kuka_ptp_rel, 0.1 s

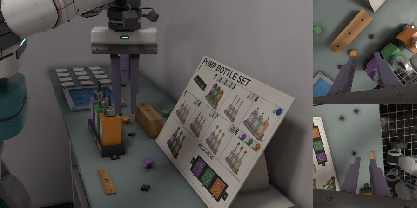R joints 129 65 -107 110 -69 102 -37, 390 -320 229, 0 0 -100, -99 14 0, 21. L joints 100 25 -83 95 -79 100 -137, 443 79 183, -1 0 -100, -48 -88 1, 43. Torso joints 327. Base. Camera 307 -1092 509, 18 93 -33, 98 -18 2

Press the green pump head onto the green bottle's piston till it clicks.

L: PTP_REL {A1 -1.04, A2 0.92, A3 -0.68, A4 -2.42, A5 -1.32, A6 -0.88, A7 -0.52}
L: GRIP(41.6)
